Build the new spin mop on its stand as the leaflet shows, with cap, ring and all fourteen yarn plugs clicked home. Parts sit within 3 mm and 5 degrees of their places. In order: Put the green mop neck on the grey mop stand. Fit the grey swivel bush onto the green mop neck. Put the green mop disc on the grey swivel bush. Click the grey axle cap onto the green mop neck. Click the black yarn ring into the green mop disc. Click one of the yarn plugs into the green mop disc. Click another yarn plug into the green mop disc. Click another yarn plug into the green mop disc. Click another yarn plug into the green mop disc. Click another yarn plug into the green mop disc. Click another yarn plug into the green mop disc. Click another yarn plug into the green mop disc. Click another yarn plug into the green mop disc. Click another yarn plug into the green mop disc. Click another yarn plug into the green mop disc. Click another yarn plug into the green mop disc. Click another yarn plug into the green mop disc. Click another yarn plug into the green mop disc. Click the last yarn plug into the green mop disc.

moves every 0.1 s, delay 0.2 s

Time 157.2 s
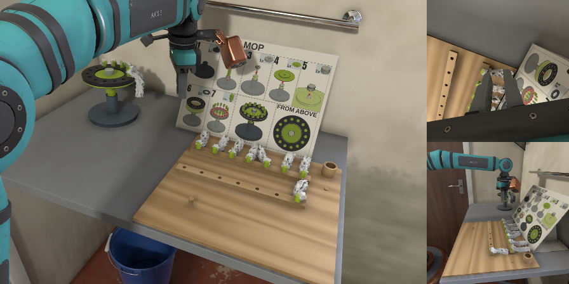C534 R486597442500600500472500596021

R559511447500482499500
R559511447500482499500
R559510447500482499504
R559511447500482499500
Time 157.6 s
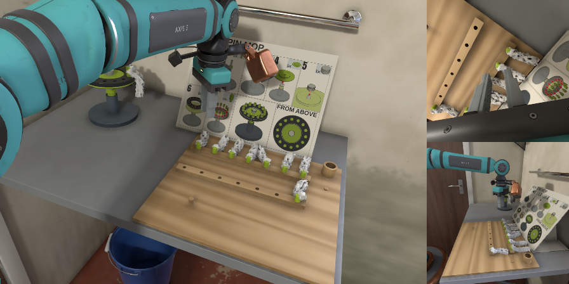C534 R504601426499600500454500589021

R559511447500481499500
R559511447500481499500
R559510447500481499500
R558510446500482499500
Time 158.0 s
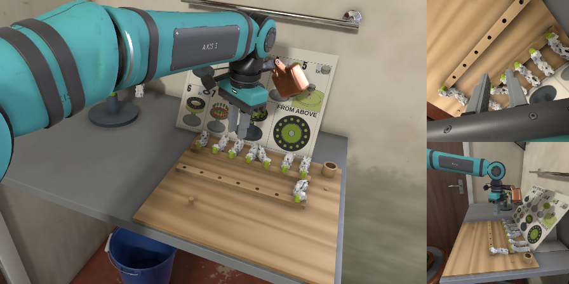C534 R522604410499600500438500579025

R558510447500482499505
R555515450500483499500
R549524455500484499500
R537529466499488500500
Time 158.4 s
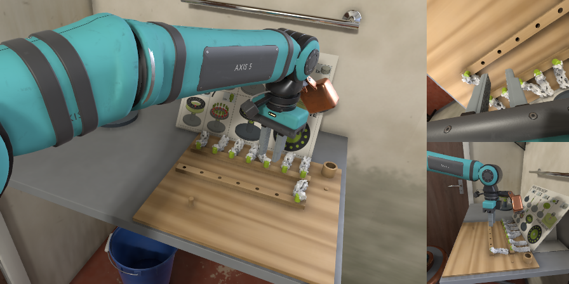C534 R540608394499600500424499565026

R523530478
R511523489
hold
R500506498500499499500
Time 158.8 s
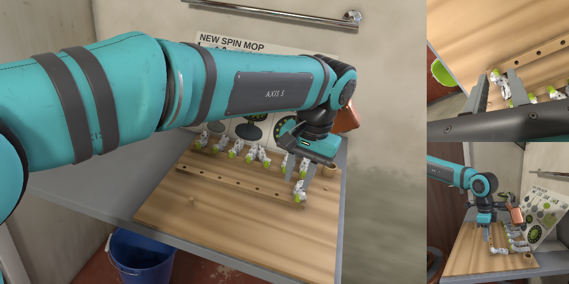C534 R553615383499600500416499554030

hold
hold
hold
hold
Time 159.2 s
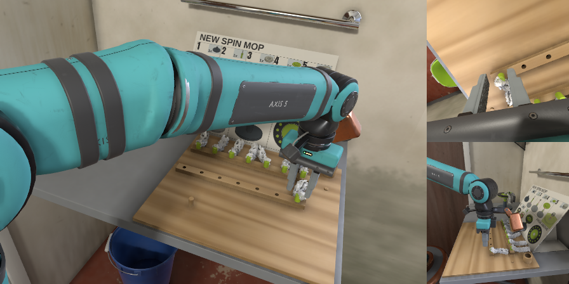C534 R554619381500600500415500552030

hold
hold
R498498500
hold
hold
R498499499
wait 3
R499504500
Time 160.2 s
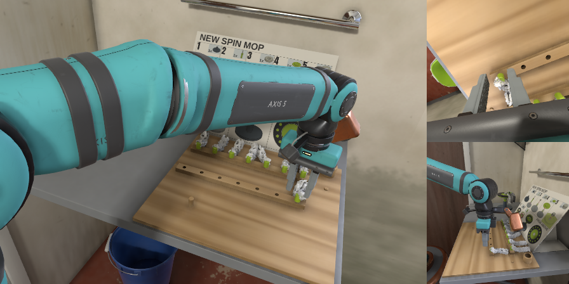C534 R553619381500600500415500552030

R499511500
R499521499
R499527500500500500495
R502525504
R505519510500500500495
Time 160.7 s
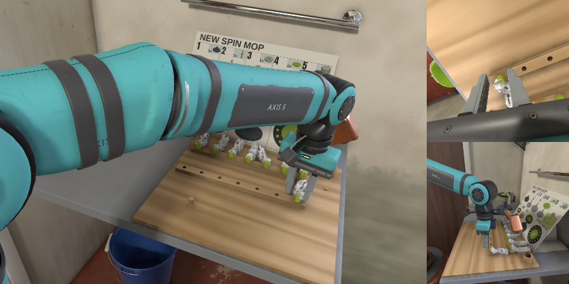C534 R553622382500600500415500552030

R507511513
R507505514
R505501510
hold
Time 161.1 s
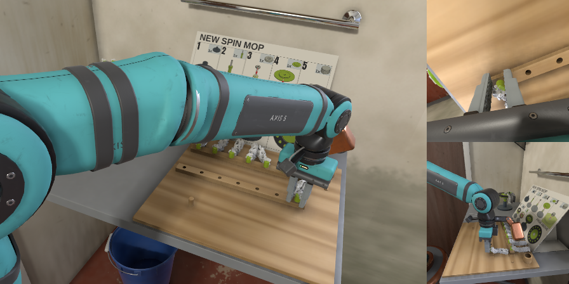C534 R555629384500600500415500552020

hold
hold
R499498500501500500480
hold
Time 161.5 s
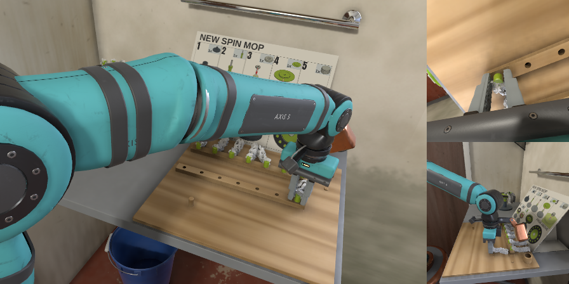C534 R556630386500600499415500552020

hold
hold
R499497499
R499490499
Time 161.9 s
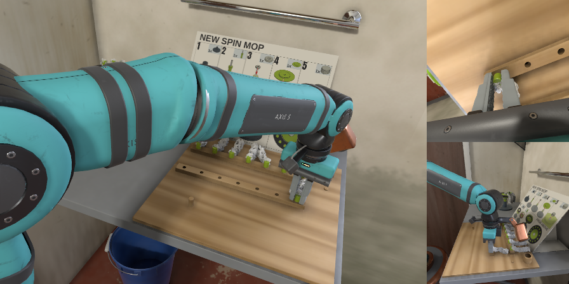C534 R556630386500600500415499552013

R499479499500501499500
R499462499500506499500
R498446500500512500500
R496436502500518500500
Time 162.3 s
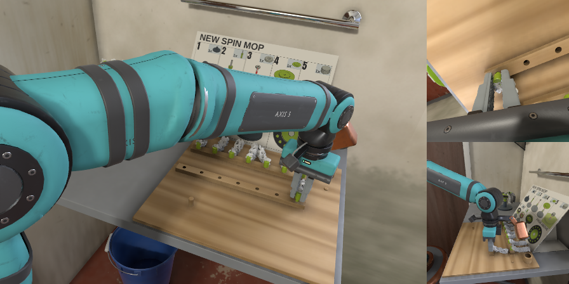C534 R556627386500600500415500553013

R491433505500522500500
R481440513499524500500
R469451521499526500500
R456466530500526500500
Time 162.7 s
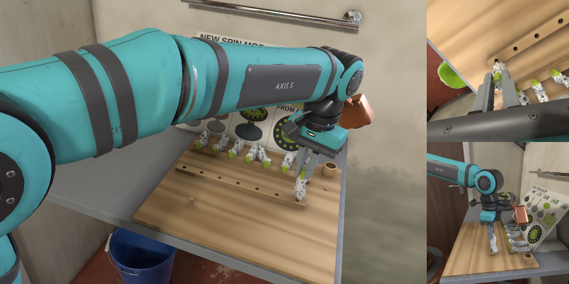C534 R555609387500600500426500567013

R446478538500526500500
R439487542500526500500
R436492544500525500500
R435494545500525501500
